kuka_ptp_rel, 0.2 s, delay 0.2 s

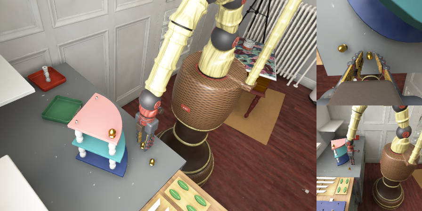R joints -1 22 43 93 0 23 0, 531 6 798, -1 0 -100, 1 -100 0, 42. Torso joints 248. Base. Camera 997 371 1628, -59 -41 -70, -67 73 14

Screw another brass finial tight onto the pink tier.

PTP_REL {A1 -0.01, A2 0.13, A3 0.03, A4 -0.08, A5 0.00, A6 -0.07, A7 0.01}
